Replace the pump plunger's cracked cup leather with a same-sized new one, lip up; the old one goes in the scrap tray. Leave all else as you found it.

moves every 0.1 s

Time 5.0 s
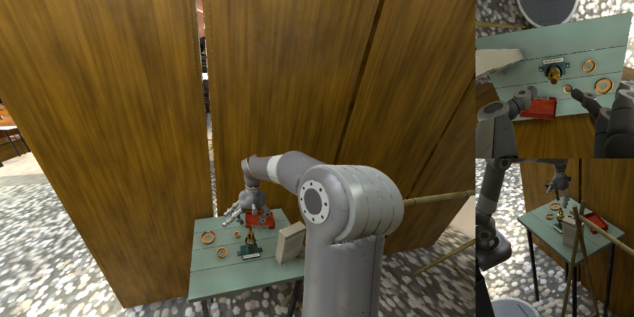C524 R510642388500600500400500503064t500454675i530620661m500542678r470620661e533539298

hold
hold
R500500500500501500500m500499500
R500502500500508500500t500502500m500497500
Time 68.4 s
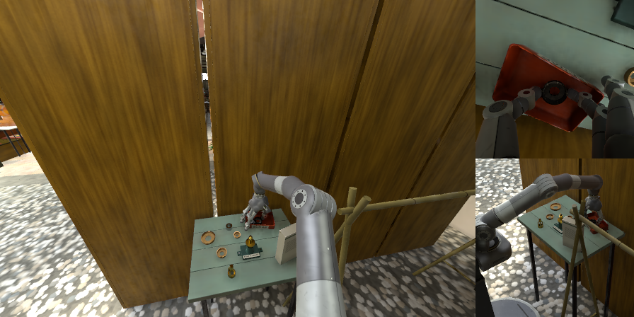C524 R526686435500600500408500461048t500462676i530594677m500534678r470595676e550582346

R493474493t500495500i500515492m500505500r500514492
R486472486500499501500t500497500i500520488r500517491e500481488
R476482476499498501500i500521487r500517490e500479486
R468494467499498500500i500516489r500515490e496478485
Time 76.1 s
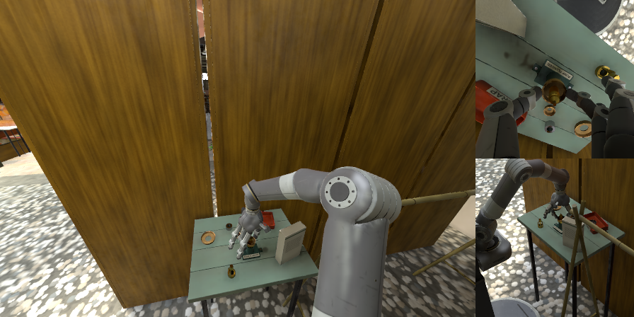C524 R510670387498600499422498438043t500464676i530595676m500531677r470596676e552549314

hold
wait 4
R501500500t500505499m500493498
R501500501t500499500m500499500
Rt500498500m500501500
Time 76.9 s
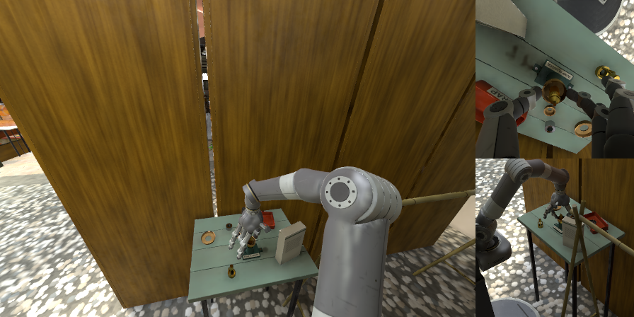C524 R510670387498600499421498438045t500464676i530595676m500532678r470596676e552549314

R500499501t500497500m500502500
R500492500t500496500m500503500
R499484502500499500500t500497500
R493482510500494500500e501502503
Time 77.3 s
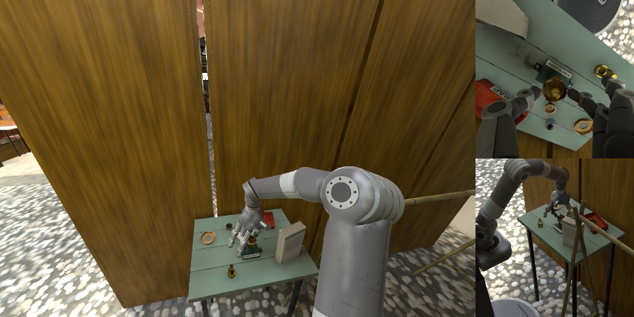C524 R510666387498600499422498438051t500460676i530595676m500535678r470596676e551548312

R486487519500489500500t500499500i500512494m500502500r500512494
R481498526499486500500t500501500i500517491m500502500r500517490
R477506528500484500500t500501500i500517490r500517490
R476510530500483500500i500516489r500515490
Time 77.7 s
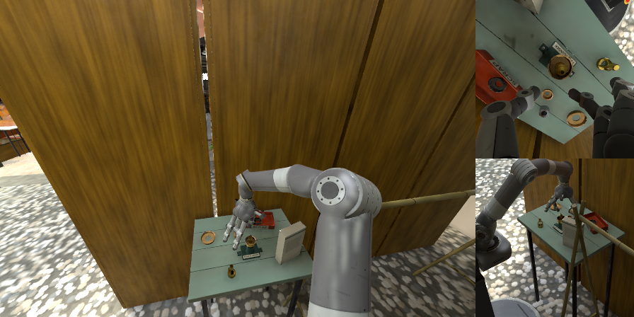C524 R502664398499600498436497423053t500460676i530609669m500537678r470610668e551555322

R477510530500482500500t500500501i500513490r500513490
R477510530500482500500t500499500i500510492r500510492
R477510530501483501500i500507495
R477510529501483501500r500503497
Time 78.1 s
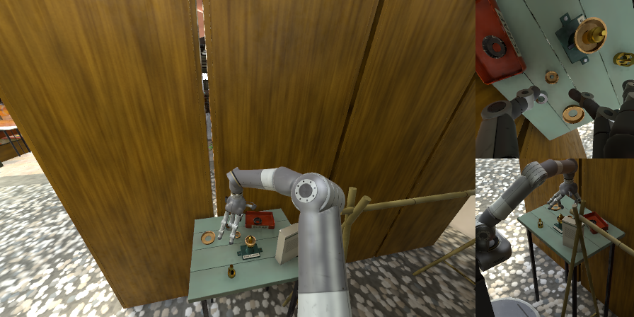C524 R492669411499600497460496408054t500460676i530623658m500537678r470624658e545567336

R478510529501483500500
R479513527501485500500
R482517523501487500500
R490518514501492500500
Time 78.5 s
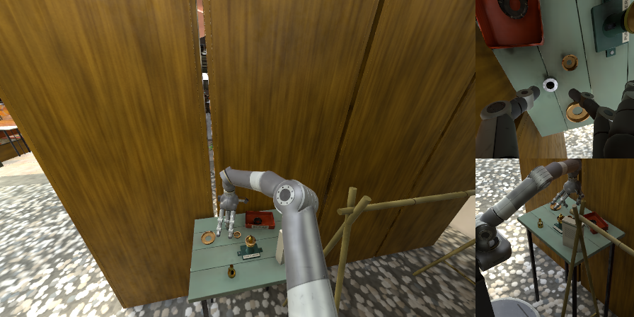C524 R483675423500600496483496401054t500459676i530625657m500537678r470624657e536579347

R496516505501497500500t500501500
R499509501
hold
hold
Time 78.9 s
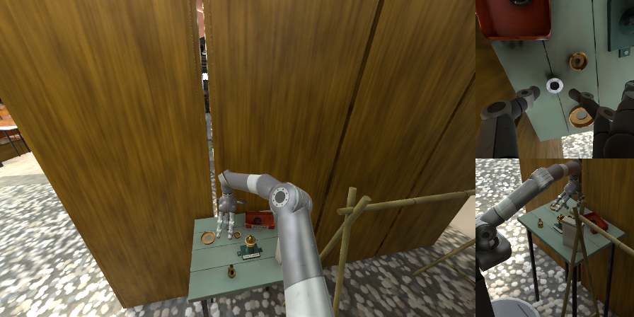C524 R482680425500600497486497401054t500460676i530625657m500537678r470624657e535582348

hold
hold
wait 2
R501507499
R501515499499500500500
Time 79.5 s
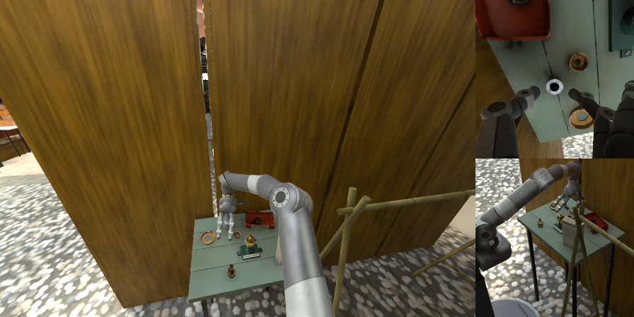C524 R482682425500600497486497401054t500460676i530625657m500537678r470624657e535582349

R501517500e504511505
R500514500
R501508500
hold
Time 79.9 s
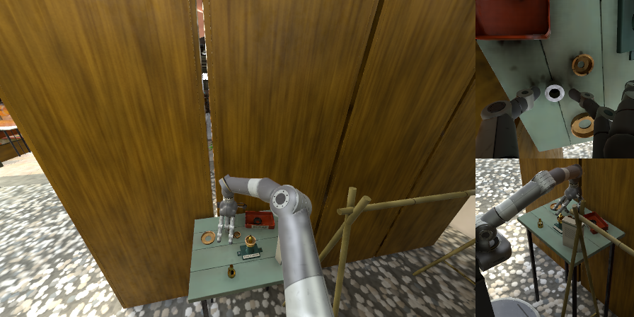C524 R482687425500600496486496401054t500460676i530625657m500537678r470624657e536586351

hold
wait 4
Rt500508500m500492500
Rt500512500m500489500
Rt500512500m500488500
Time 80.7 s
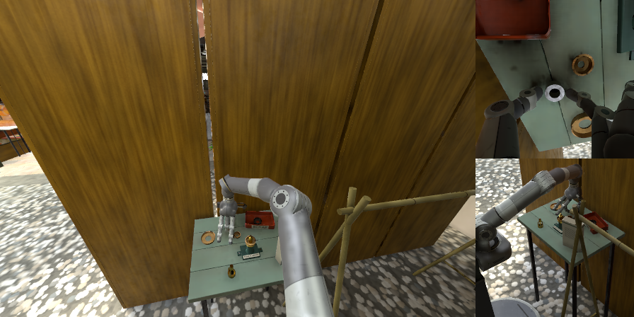C524 R482687425500600496486496401039t500467676i530625657m500530678r470624657e536585350

Rt500512500m500489500
Rm500497500
Rt500504499i500499501m500493498r500498502
Rt500507496i500495504m500484494r500493506
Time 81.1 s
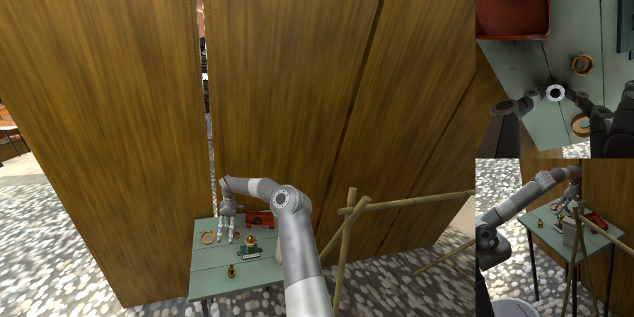C524 R482687425500600496486496401033t500472677i530624657m500528679r470624658e536585350

Rt500511495i500492507m500477491
R500495499m500479492r500492506
R501486499t500514496i500492506m500479493r500492506
R505476493i500492506r500492506
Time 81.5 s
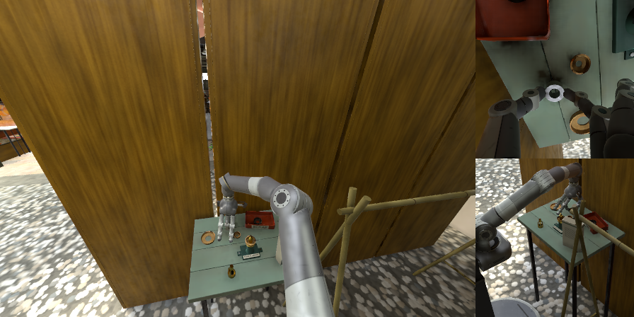C524 R483683424500600496486496401031t500471676i530615665m500526677r470614665e536584350

R512470484500501500500i500492505r500492505
R520467475500503500500i500492505r500492505
R525468468500504501500i500493505r500492505
R527470465499503500500i500492505r500492505
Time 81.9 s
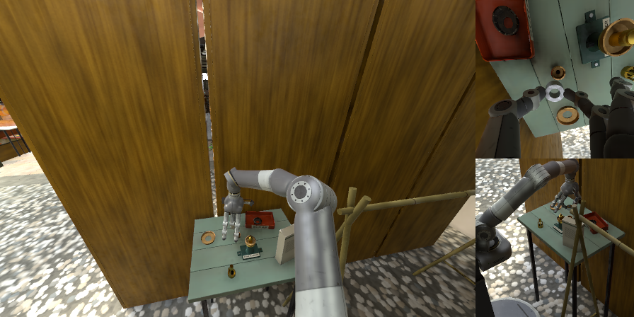C524 R492669412499600497482497402031t500472676i530607671m500526678r470605672e544570339

R528471464499503500500i500495503r500492505
R527471464499504500500i500500499r500494503e520469462
R527470464499504500500i500500499
R526473466499504500500i500498501
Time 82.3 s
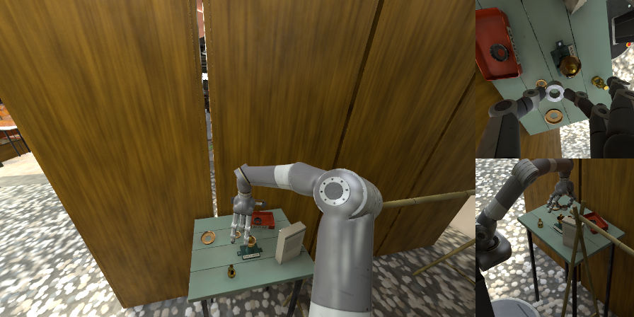C524 R504656396499600498476497403031t500472676i530603673m500526678r470597675e553555321

R525478467499504500500i500494503r500498501
R519489475
R510504486498501500500
R503511496i500497501r500498500
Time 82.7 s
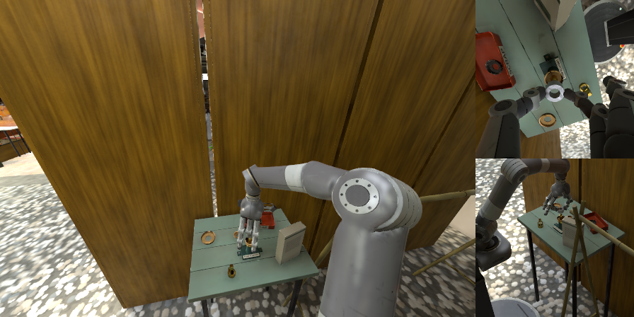C524 R510654387498600497473496404031t500472676i530597675m500526678r470596676e555547308

hold
hold
R501499499
hold
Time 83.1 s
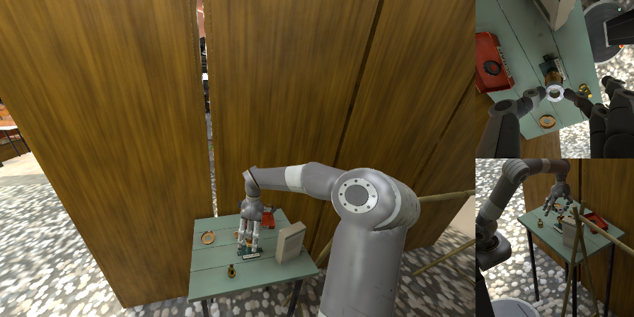C524 R511655387499600496473496404031t500472676i530595676m500526678r470594676e555548309

R500503500
R500508500501500499500
R501511501
R501511500
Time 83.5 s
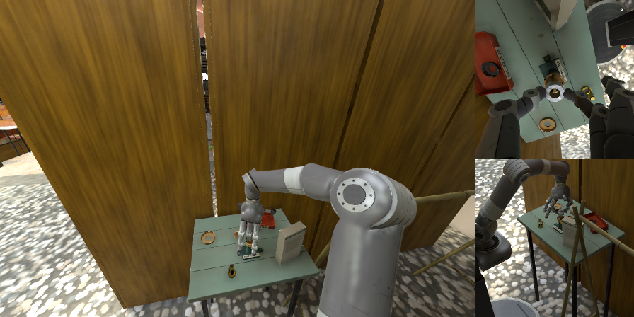C524 R511659387500600497473497404031t500472676i530595676m500526678r470594676e555548310

R501511500
R500510500
R500510500
R500510500
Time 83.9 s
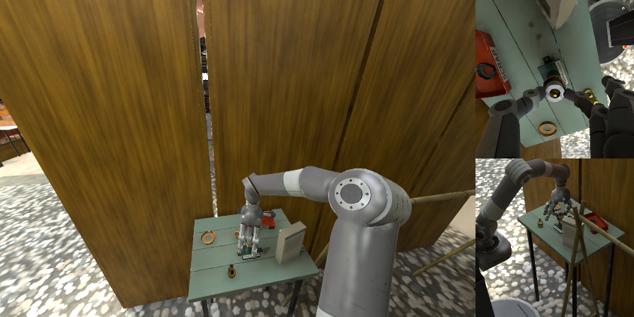C524 R511664387500600497473497404031t500472676i530595676m500526678r470594676e556550313

R500510500
R500509500
R500507500
hold
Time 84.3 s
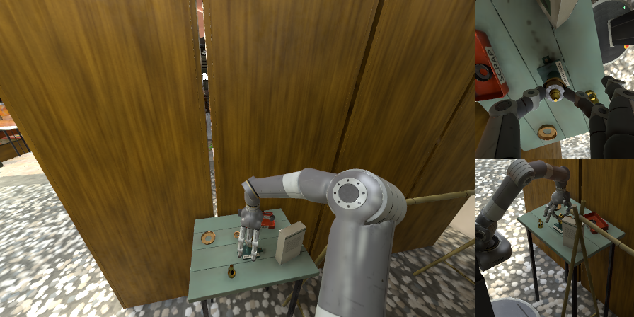C524 R511667387499600497473497404031t500472676i530595676m500526677r470594676e556551315

hold
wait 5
R501501500500499500500t500507498m500489497
R501501500500498500500t500499500m500499500
R501501500500500500500t500498500m500501500
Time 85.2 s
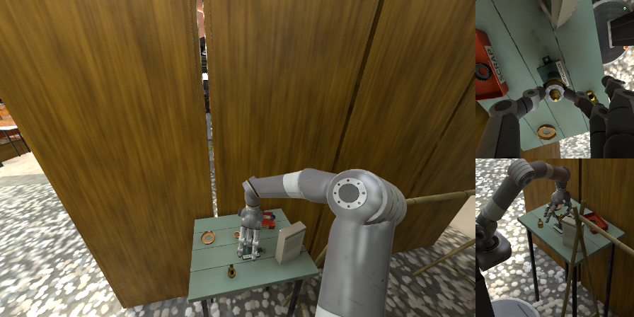C524 R511667387499600496474496403032t500471676i530595676m500527678r470594676e557552315

R500500500500502500500t500497500m500503500
R500493500t500497500m500504500
R500483499t500492500i500508496m500508500r500509496
R498473496501499500500i500517491m500507500r500516491
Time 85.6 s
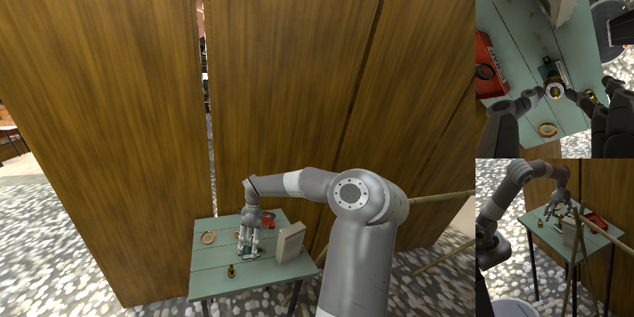C524 R511663387499600496473496404041t500467676i530596675m500531678r470596675e556550313

R494469493501496500500i500517490r500521488
R485481483500491500500i500516489r500519487e495490485
R476497474500486499500i500514489r500515490e495492488
R473506469501484499500i500511491r500509493
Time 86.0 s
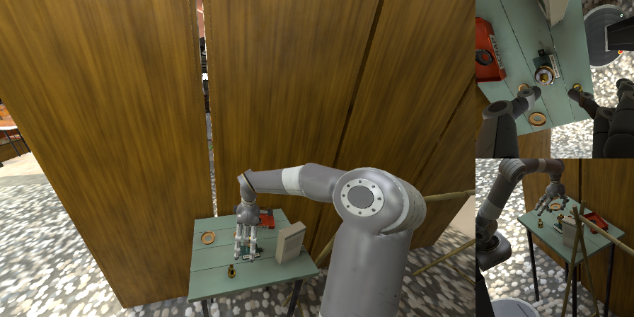C524 R504655380500600498486498401051t500462676i530617663m500536678r470619661e553545306

R472509468501483500500i500507494r500505496
R473509468501483501500i500504497r500502498
R474511470501484501500
R479517475500487500500r500501499
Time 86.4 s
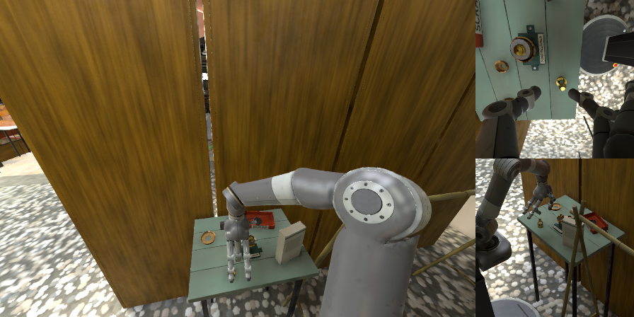C524 R492660366500600500512500401051t500461676i530625657m500536678r470624657e549542302

R484523482500491500500
R492522491500495501500
R498517497
R500509500
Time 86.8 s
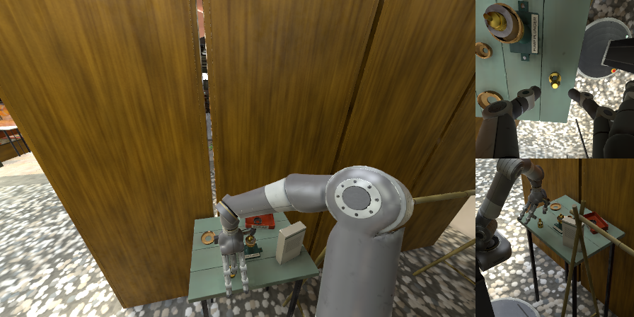C524 R488669361500600500521500402051t500461676i530625657m500536678r470624657e549544306

hold
hold
hold
hold
hold
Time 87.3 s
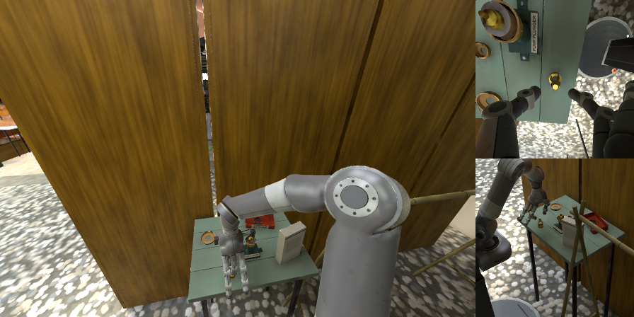C524 R488670361500600500521500402051t500461676i530625657m500536678r470624657e549545307

hold
R500509500
R500519500
R500525500
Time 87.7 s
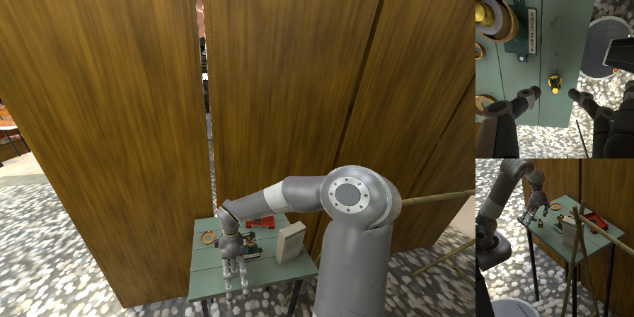C524 R488675361500600500521500402051t500461676i530625657m500536678r470624657e549546310

R500526500
R500523500500500500500
R500519500
R500511499
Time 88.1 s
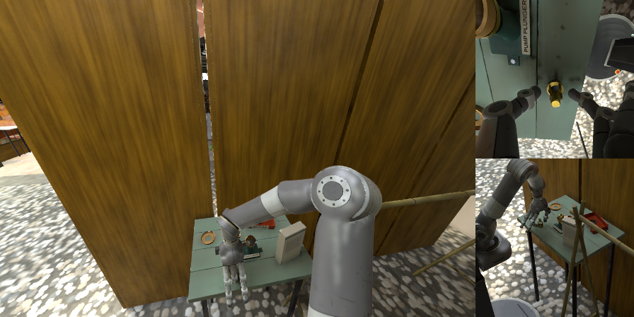C524 R488685361500600500521500402051t500461676i530625657m500536678r470624657e548551317

hold
hold
hold
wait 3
Rt500505500m500495500
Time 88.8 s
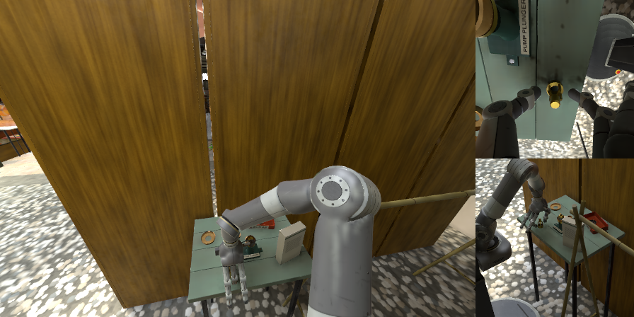C524 R488685361500600500521500402051t500461676i530625657m500536678r470624657e548551317

hold
Rt500505500
Rt500505500m500496500
Rt500505500m500496500
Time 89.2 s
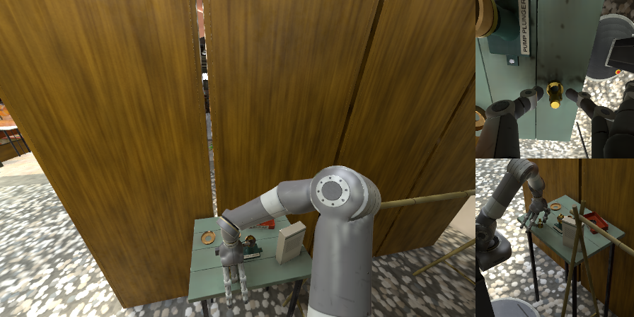C524 R488685361500600500521500402040t500467676i530625657m500531678r470624657e548551317

Rt500505500m500496500
Rt500505500m500496500
Rt500505500m500496500
Rt500505500m500496500
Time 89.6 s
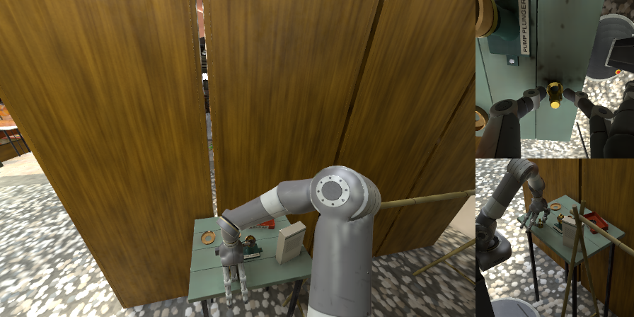C524 R488685361500600500521500402030t500473676i530625657m500526678r470624657e548551317

Rt500505500m500496500
Rt500505500m500496500
Rt500505500m500496500
Rt500505500m500496500
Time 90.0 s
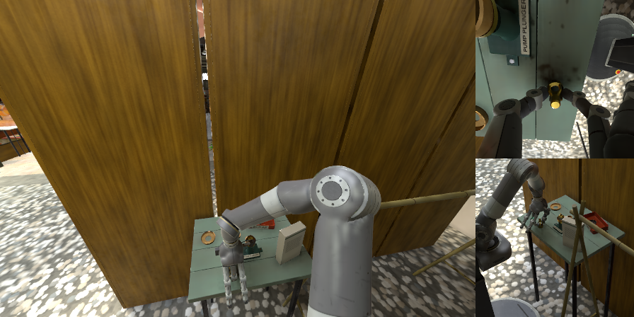C524 R488685361500600500521500402021t500478676i530625657m500522678r470624657e548551317

Rt500499500m500496500
Rt500502499m500497499
Rt500507497i500495504m500490496r500495504
Rt500512496i500493506m500484494r500493506
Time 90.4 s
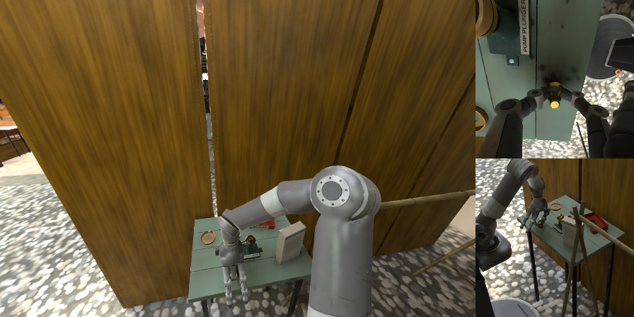C524 R488685361500600500521500402014t500480675i530622659m500518677r470622659e548551317

Rt500509497i500493506m500487495r500492506
R500495500t500507498i500492506m500492497r500492506
R500487500i500492506m500492497r500492506
R501477501i500492506m500491497r500492505
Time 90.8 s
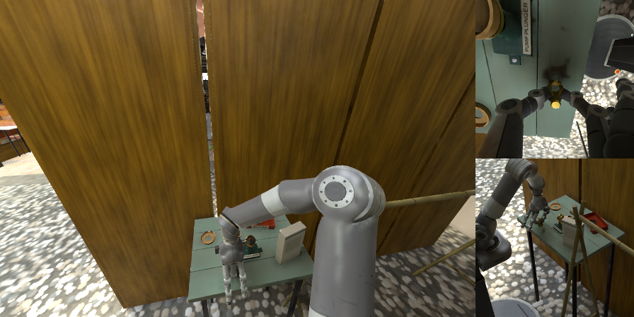C524 R488681361500600500521500402012t500481675i530613666m500517677r470613666e548550316

R502467502t500507498i500492505m500490497r500492505
R507463507500501500500t500509497i500492505m500488496r500492505
R515464517500503500500t500510496i500492505m500485494r500492505
R521468525499504500500t500511496i500492505m500483493r500492504
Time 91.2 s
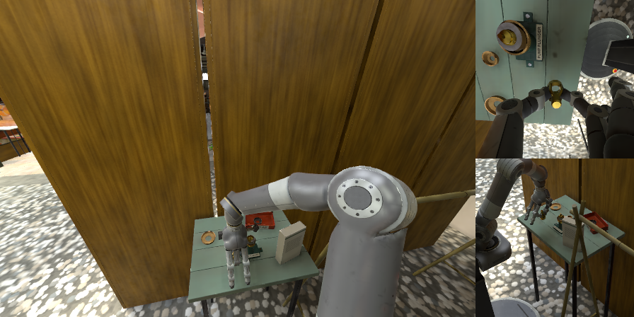C524 R493665366500600501518501402011t500482675i530604672m500517677r470603672e550544306

R524471530499505500500t500512495m500481492r500491504
R526473531500505500500r500493504
R527474530500505500500t500512495i500499500m500481492
R526477529500505499500
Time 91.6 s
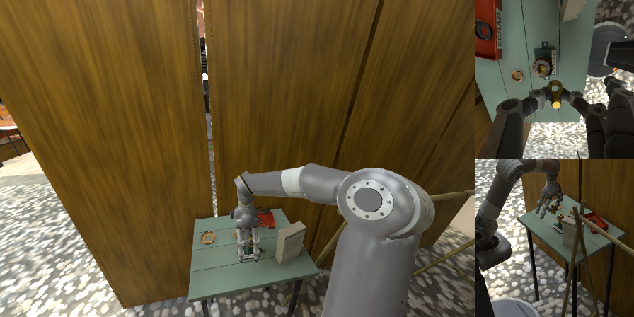C524 R504653380500600500510500401011t500483675i530599675m500517677r470596676e553544304

R523483527500505499500
R516494520500504500500i500497501r500499500
R508506510
R503510503
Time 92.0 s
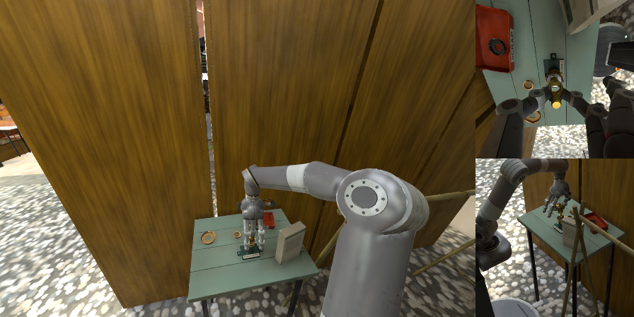C524 R510653387500600499506499400011t500483675i530597675m500517677r470594677e556547307

R500505500i500497501
hold
hold
hold
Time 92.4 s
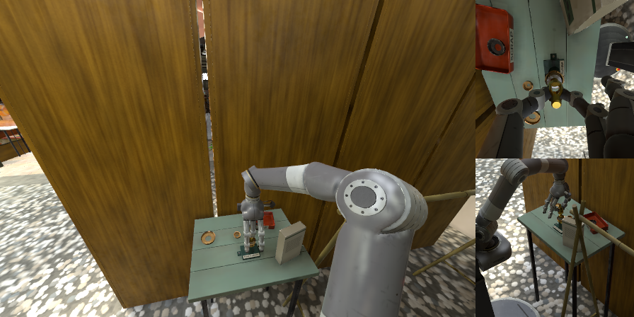C524 R510653387500600500506500400011t500483675i530594676m500517677r470594676e556547307

R500506501
R499512501501500499500
R499514501e504505507
R499511500
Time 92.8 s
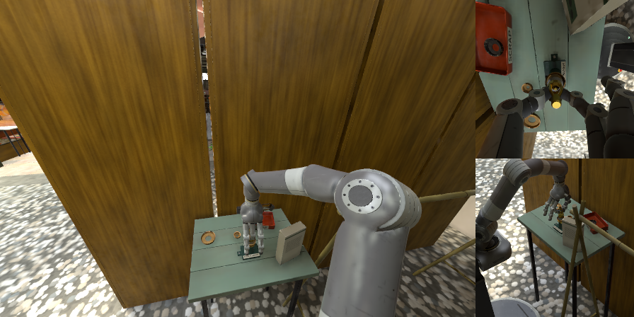C524 R510658387501600500506500400010t500483675i530594676m500517677r470594676e557549310

R501506499
R500502499
hold
hold
hold
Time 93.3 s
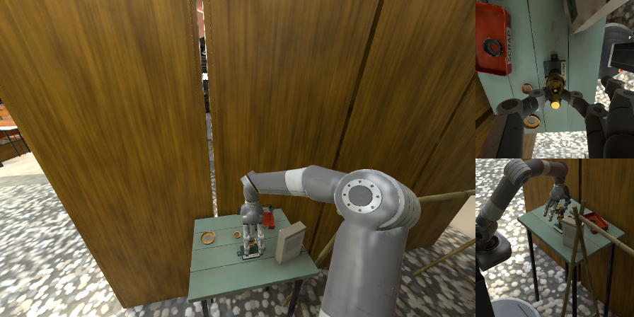C524 R510659387501600501506501400010t500483675i530594676m500516676r470594676e557549310

R500502500500523500500
R500502500500545500500
R500502500500552500500
R499502500500553501500
